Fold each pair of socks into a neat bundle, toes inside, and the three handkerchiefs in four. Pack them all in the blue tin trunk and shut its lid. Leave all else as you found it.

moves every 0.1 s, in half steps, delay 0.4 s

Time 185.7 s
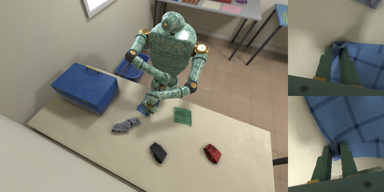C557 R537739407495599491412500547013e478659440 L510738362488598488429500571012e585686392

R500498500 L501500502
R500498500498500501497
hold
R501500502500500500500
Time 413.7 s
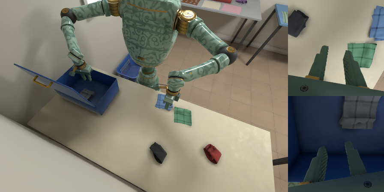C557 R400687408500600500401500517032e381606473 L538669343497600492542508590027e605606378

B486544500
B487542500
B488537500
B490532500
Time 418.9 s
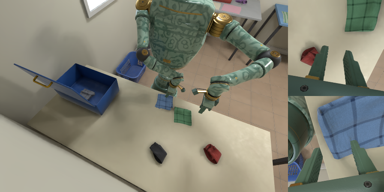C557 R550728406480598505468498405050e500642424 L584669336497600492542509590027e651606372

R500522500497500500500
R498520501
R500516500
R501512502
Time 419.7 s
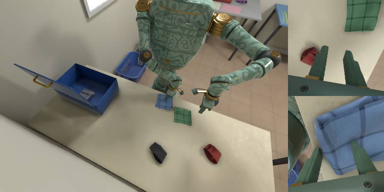C557 R550739406479598502468495406050e504649430 L584669336497600492542509590027e651606372

hold
hold
R499502498500500500497
R499504496
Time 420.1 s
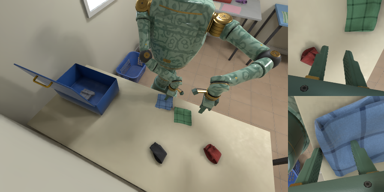C557 R550739406479598502468495405050e504650431 L584669337497600492542509590027e651606372

R497504492
R497504490498502501497
R495502487
R495502487496500501497
R496502488
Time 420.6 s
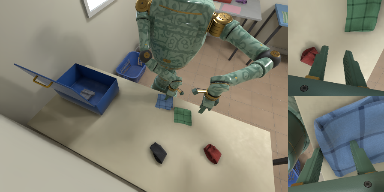C557 R550739406479598503468496405047e504651431 L584669337497600492542509590027e651606372

R496502488497500500497
R496502488498502501500
R496502488498502501497
hold
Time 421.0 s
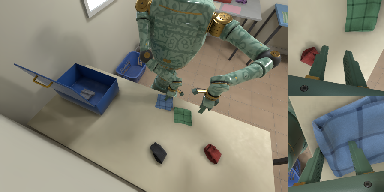C557 R550739404479598503468496405043e505650431 L585669337497600492542509590027e651606372

R498502497497500500497
R499502498
R499502498498500501497
hold
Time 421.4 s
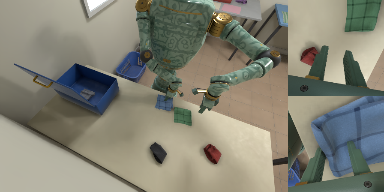C557 R549739403479598503468496405038e505650431 L585669337497600492542509590027e651606372

R500502500500500500497
hold
R500502500500500500497
hold
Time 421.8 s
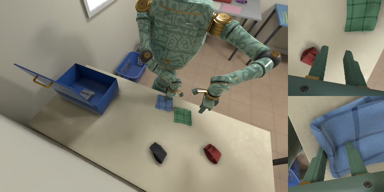C557 R549739402479598502468495405033e505650431 L584669337497600492542509590027e651606372

R498502501500500500497
hold
R500502503500500500497
hold
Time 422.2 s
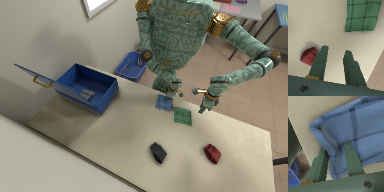C557 R549739402479598502468495405028e505650431 L584669336497600492542509590027e651606372

R500502503500500500490
R500502503500500500490
R500502503502502499494
R500500503502502499494
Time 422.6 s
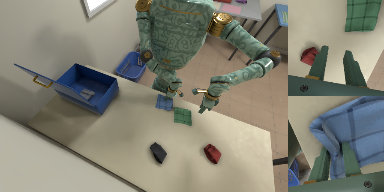C557 R549739402479598502468495405022e505650431 L585669336497600492542509590027e651606372

hold
hold
hold
hold
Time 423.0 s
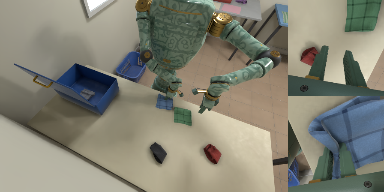C557 R549739402479598501468494406006e505650431 L585669337497600492542509590027e651606372

R500494500
R499486498503500500500
R496476495504500499500
R497468492504500499500
R495464491506500498500
R495466491
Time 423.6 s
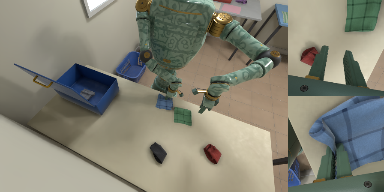C557 R549738402479598503467495406005e504649430 L584669336497600492542509590027e651606372

R495466487
R495464484503500500500
R494462479
R492464476
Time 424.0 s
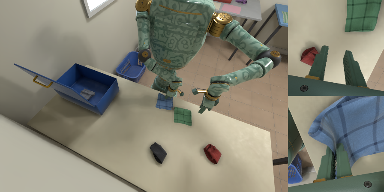C557 R548732400480598506467499406005e502647428 L584669336497600492542509590027e651606372

R490464475
R490462475
R490462475
R488460474
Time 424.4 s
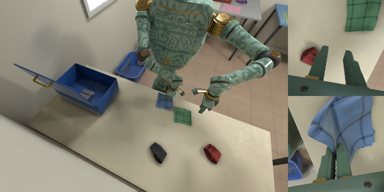C557 R547723395480598507467500405005e499642425 L585669336497600492542509590027e651606372

R486458473500502500500
R483456472500504500500
R484454477500504500500
R482452481500504500500
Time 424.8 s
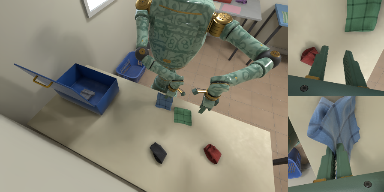C557 R545716390480598507467500405005e498639423 L584669336497600492542509590027e651606372

R480448488500512500500
R472446494500518500500e468458485
R468440497500524500500e460456488
R463436501500526500500e454452490
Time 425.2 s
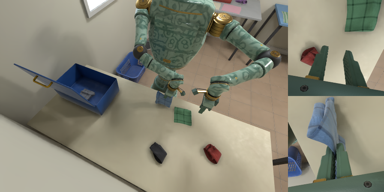C557 R541705385481598508465500406005e494632420 L584669336497600492542509590027e651606372

R460436504500526500500e452452494
R457438506501528502500
R459444506501528502500
R462452507502528499500
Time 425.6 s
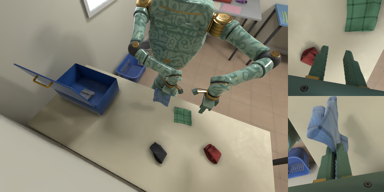C557 R534693384482598510450500413005e485623417 L584669336497600492542509590027e651606372

R465458507502530499500
R468462507500530500500
R468464507501530502500
R469466509503532500500
